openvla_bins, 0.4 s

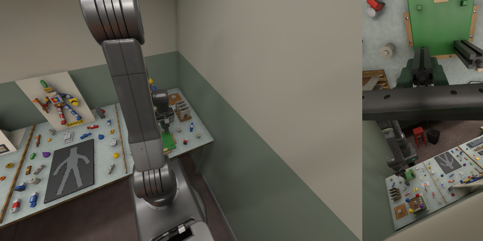R -96 31 794, 0 63 78, -92 31 -25, 27. Base. Camera 744, 0 -63 -77

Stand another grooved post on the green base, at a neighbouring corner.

128 137 141 128 128 128 38 128 128 128
